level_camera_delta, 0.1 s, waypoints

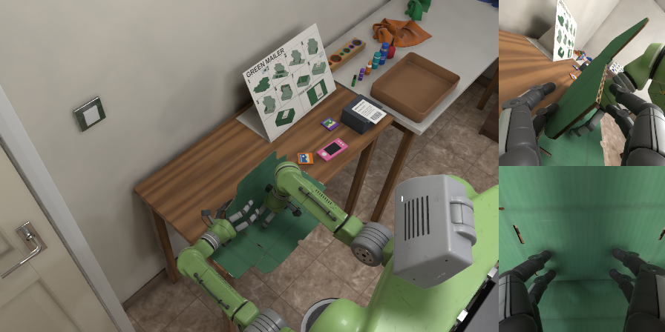R 81 1382 873, -16 98 13, -66 -1 -75, 90, tips 18 -53 146, 18 53 146, -18 52 147, -18 -52 148. L -16 1276 827, 59 8 80, 66 -63 -42, 80, tips 18 48 147, 18 -48 147, -18 -45 147, -18 48 147. Base. Camera 2182, 0 79 61, 100 0 0

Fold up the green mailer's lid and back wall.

R502508499513500512499t501500501i500498501m500501500r500499499 L517505484512500513500t500500500i500500500m500501499r500500500 B500500500
